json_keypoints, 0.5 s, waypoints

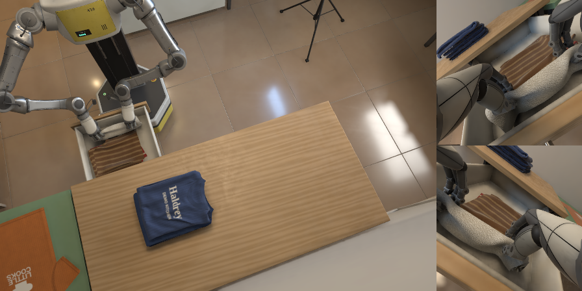R 468 -185 729, 3 9 -100, 100 8 4, 9, tips 16 37 134, 25 62 135, 6 63 135, -11 61 131. L 465 -14 727, 3 -8 -100, -100 9 -4, 12, tips 16 -37 134, 25 -65 136, 7 -65 135, -11 -62 131. Base. Camera 1333 218 2459, -31 11 -94, 34 94 0
{"right": {"points": [463.9, -195.5, 848.1, 453.3, -185.7, 728.1, 482.2, -183.3, 729.2], "thumb": [16.4, 37.4, 134.3], "index": [24.9, 61.6, 134.7], "middle": [6.3, 63.5, 134.9], "ring": [-11.0, 60.9, 131.1]}, "left": {"points": [461.1, -3.8, 846.9, 449.3, -12.6, 726.8, 481.0, -15.4, 728.1], "thumb": [16.3, -37.1, 134.2], "index": [25.4, -65.3, 135.6], "middle": [6.6, -65.0, 135.1], "ring": [-10.9, -62.5, 131.2]}, "base": [0.0, 0.0, 0.000]}

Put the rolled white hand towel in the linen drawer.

{"right": {"points": [462.0, -196.0, 840.2, 448.9, -186.4, 720.8, 468.8, -184.7, 720.5], "thumb": [18.5, 59.0, 126.0], "index": [23.4, 51.7, 131.0], "middle": [6.0, 56.9, 132.3], "ring": [-11.7, 59.1, 130.5]}, "left": {"points": [457.5, -3.9, 840.9, 444.4, -13.5, 721.6, 464.3, -15.2, 721.3], "thumb": [18.3, -58.0, 126.8], "index": [23.6, -52.9, 131.4], "middle": [6.2, -58.2, 132.2], "ring": [-11.7, -60.3, 130.6]}, "base": [0.0, -0.2, 0.000]}
